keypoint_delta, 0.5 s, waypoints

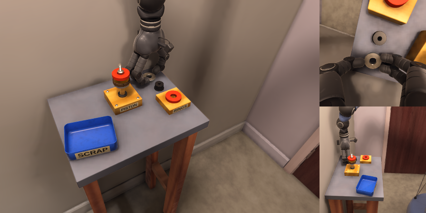R -12 466 620, 0 100 0, -69 0 -72, 35, tips 0 -31 159, 15 27 160, -15 27 160. Camera 476, 4 70 71, 100 -5 0

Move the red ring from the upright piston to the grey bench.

R500484500507499511491499489t500493500i500508500m500508500
